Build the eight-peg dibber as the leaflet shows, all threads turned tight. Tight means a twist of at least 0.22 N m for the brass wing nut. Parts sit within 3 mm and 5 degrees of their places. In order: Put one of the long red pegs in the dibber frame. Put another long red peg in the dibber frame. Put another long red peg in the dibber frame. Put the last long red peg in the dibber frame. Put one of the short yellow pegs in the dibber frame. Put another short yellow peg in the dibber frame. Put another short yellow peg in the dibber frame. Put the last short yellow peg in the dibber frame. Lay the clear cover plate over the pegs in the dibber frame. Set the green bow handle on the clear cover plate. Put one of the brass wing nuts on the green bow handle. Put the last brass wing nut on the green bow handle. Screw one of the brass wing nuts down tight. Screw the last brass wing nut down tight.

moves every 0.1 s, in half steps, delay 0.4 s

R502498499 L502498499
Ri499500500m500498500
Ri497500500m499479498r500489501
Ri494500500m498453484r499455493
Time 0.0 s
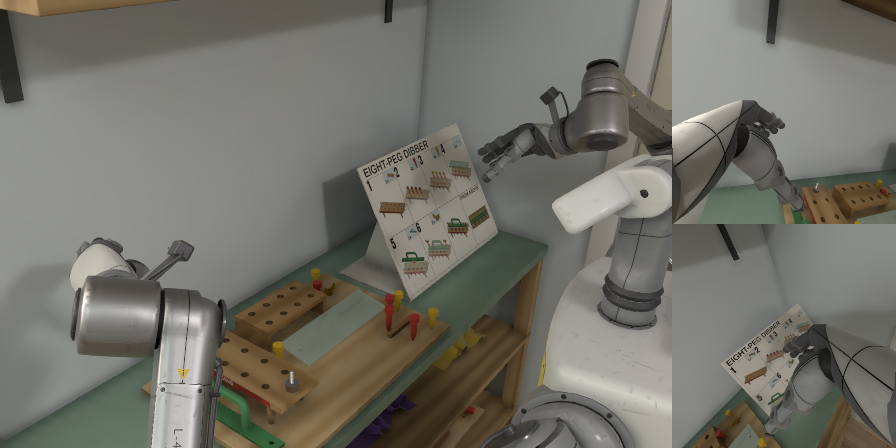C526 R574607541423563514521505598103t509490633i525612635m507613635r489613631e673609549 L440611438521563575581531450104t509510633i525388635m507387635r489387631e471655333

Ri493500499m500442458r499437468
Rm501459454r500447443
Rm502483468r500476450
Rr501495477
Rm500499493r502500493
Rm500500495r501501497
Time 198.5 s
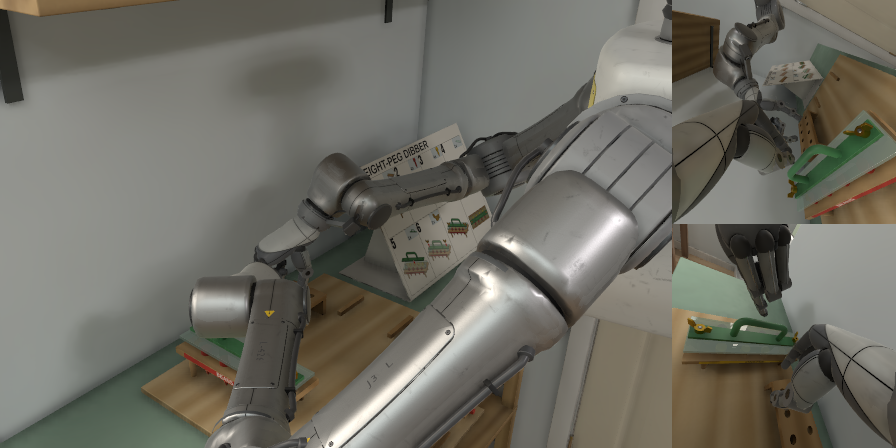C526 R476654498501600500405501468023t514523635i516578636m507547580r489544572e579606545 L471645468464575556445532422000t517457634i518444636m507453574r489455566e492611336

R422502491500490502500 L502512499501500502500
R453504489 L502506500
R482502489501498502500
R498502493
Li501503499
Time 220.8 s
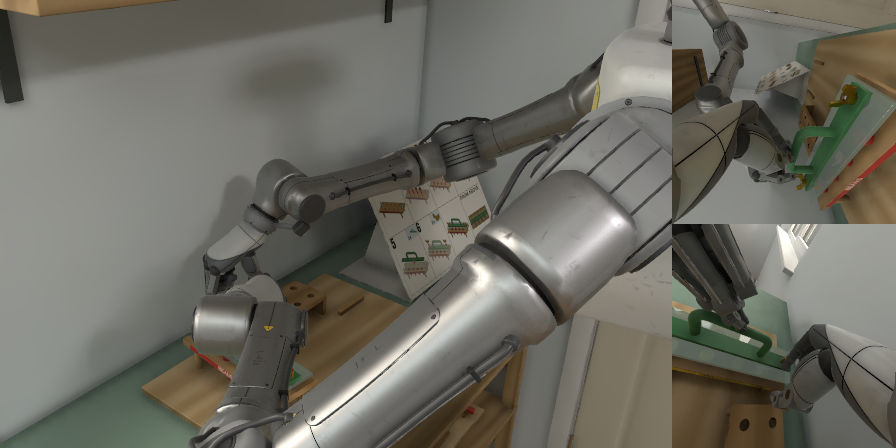C526 R458660499500600500412500453021t514523634i516574635m507547580r489543571e562601539 L467651476458565563431523431000t518455634i518443636m507453575r489456567e484607344

R479502503i499508501
R481500512i499508501
R483500519i499509501
R490500526
R495500530i498506500
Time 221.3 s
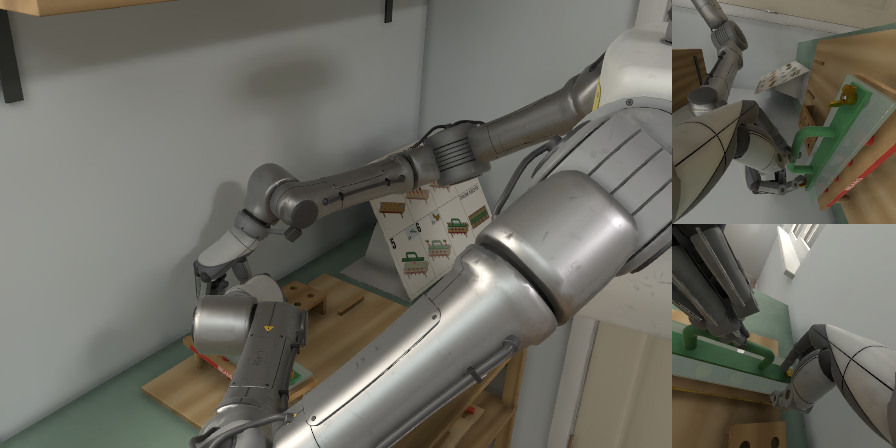C526 R454661494500600500412500453020t514523634i517572635m507547580r489543571e557601535 L467651476458565563431523431000t518455634i518443636m507453575r489456567e484607344

R502500533i498504500
R509500531
R516502527i499498500
R520502519i499495499
R516502512i500493499
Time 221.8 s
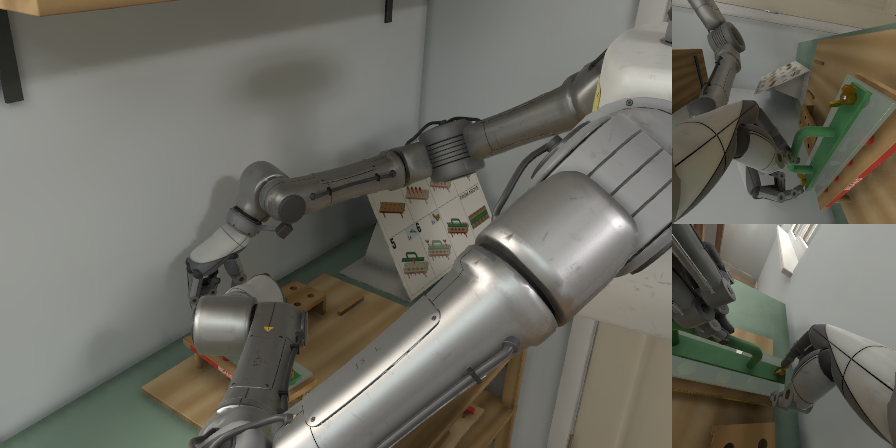C526 R451661499501600500412500452026t514523634i517583636m507547580r489543571e556599536 L467651476458565563431523431000t518455634i518443636m507453575r489456567e484607344

R509502506i500492499
Ri501492499
Ri501492500
Ri501492500
hold
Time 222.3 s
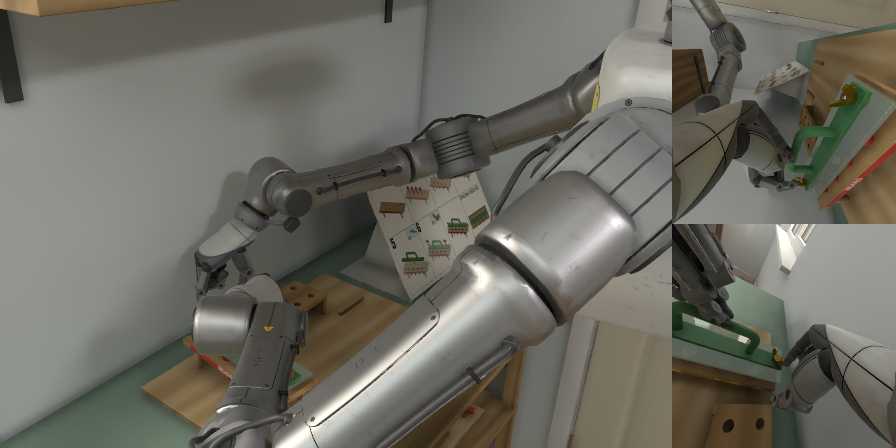C526 R454661503500600500412500453026t514523634i515584635m507547580r489543571e559599538 L467651476458565563431523431000t518455634i518443636m507453575r489456567e484607344

Ri501493499
R506500501
R510500502i501495499
R512500501
R513502497
